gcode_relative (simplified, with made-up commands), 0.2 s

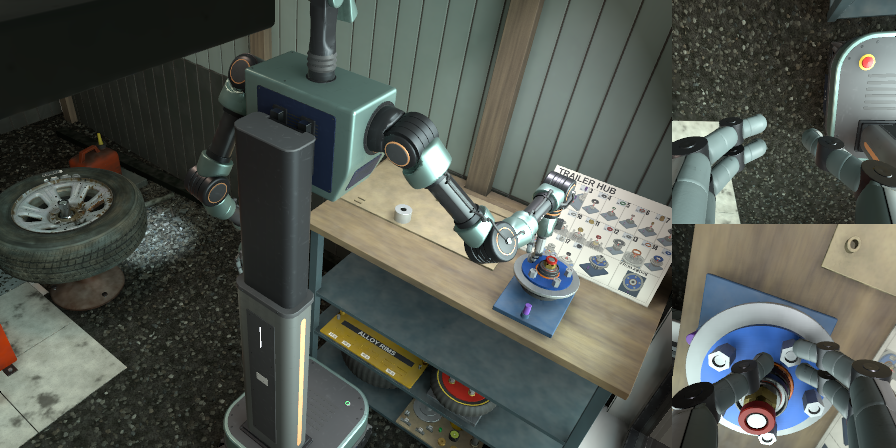R 469 -493 995, 0 0 -100, 91 40 0, 17, tips 0 -17 145, 12 16 146, -12 17 147. L 104 330 659, -2 12 -99, -8 -99 -12, 30, tips 0 24 145, 12 -23 147, -12 -23 147. Base. Camera -889 -730 2028, 64 45 -62, 61 -79 6

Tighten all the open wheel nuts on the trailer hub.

T1 G91 G1 X1.2 Y0.6 Z-1.7 A0.0 B0.0 C-8.7 S23.8
T2 G91 G1 X0.0 Y0.0 Z0.0 A0.0 B0.0 C0.0 S29.7
